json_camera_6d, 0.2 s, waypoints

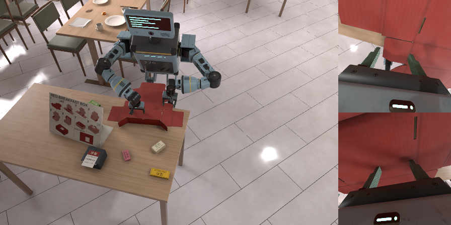R -237 -8 1853, 2 45 89, -99 -8 6, 78. L 0 -62 1892, -7 65 75, -99 -14 3, 76. Base. Camera 1410, 0 -66 -76
{"right": {"position": [-0.237, -0.008, 1.853], "rotation": [-0.099, 0.889, -0.447, -0.995, -0.081, 0.060], "gripper": 0.078}, "left": {"position": [0.000, -0.062, 1.892], "rotation": [-0.123, 0.743, -0.658, -0.990, -0.140, 0.027], "gripper": 0.076}, "base": [0.000, 0.000, 0.000]}

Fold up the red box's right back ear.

{"right": {"position": [-0.237, 0.000, 1.864], "rotation": [-0.111, 0.888, -0.446, -0.994, -0.105, 0.038], "gripper": 0.080}, "left": {"position": [0.002, -0.058, 1.889], "rotation": [-0.111, 0.749, -0.653, -0.991, -0.131, 0.018], "gripper": 0.076}, "base": [0.000, 0.000, 0.000]}
